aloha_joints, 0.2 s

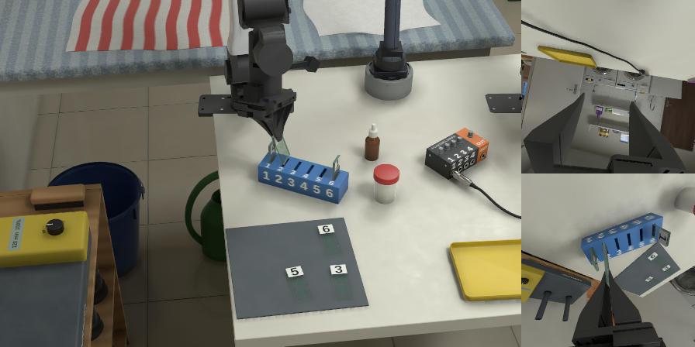R joints 12 -12 119 56 94 42, 311 -230 104, 31 -1 -95, 48 87 14, 3. L joints 0 -42 154 5 88 -1, 351 294 117, 89 -3 -45, 4 100 0, 75. Camera 1563 -203 1031, -78 -4 -63, -3 100 -2
[0.007, -0.739, 2.687, 0.088, 1.543, -0.018, 1.00, 0.211, -0.204, 2.072, 0.971, 1.646, 0.725, 0.04]

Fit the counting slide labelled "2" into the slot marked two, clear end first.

[0.007, -0.739, 2.687, 0.088, 1.543, -0.018, 1.00, 0.205, -0.182, 2.063, 0.967, 1.645, 0.725, 0.00]
